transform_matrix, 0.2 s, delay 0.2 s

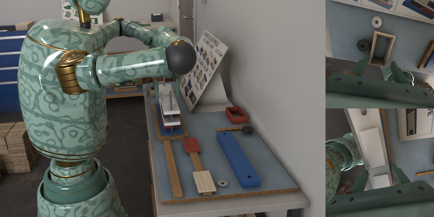R 406 -28 129, -1 -1 -100, 100 -2 -1, 66. L 382 286 74, 0 1 -100, -6 -100 -1, 63. Base. Camera 279 -1198 572, 8 92 -39, 99 -11 -5
right matrix: 0.018 1.000 -0.005 0.406 1.000 -0.018 -0.007 -0.028 -0.008 -0.005 -1.000 0.129; gripper: 0.066
left matrix: 0.998 -0.057 0.001 0.382 -0.057 -0.998 0.006 0.286 0.001 -0.006 -1.000 0.074; gripper: 0.063
base: 0.000 0.000 0.000

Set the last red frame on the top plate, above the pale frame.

right matrix: 0.018 1.000 0.000 0.456 1.000 -0.018 -0.003 -0.035 -0.003 0.000 -1.000 0.157
left matrix: 0.998 -0.057 0.002 0.382 -0.057 -0.998 0.006 0.286 0.001 -0.006 -1.000 0.074
